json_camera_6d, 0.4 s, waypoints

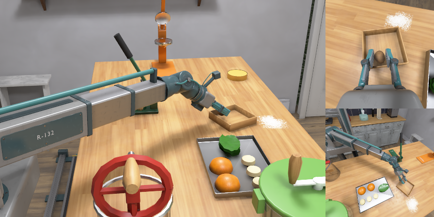R 223 4 1448, 72 41 56, 41 39 -82, 30. Camera 689, -1 -90 -44
{"arm": {"position": [0.223, 0.004, 1.448], "rotation": [0.552, -0.825, -0.117, 0.414, 0.393, -0.821], "gripper": 0.030}}

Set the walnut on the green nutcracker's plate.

{"arm": {"position": [0.129, -0.032, 1.431], "rotation": [0.510, -0.855, -0.092, 0.453, 0.358, -0.816], "gripper": 0.024}}
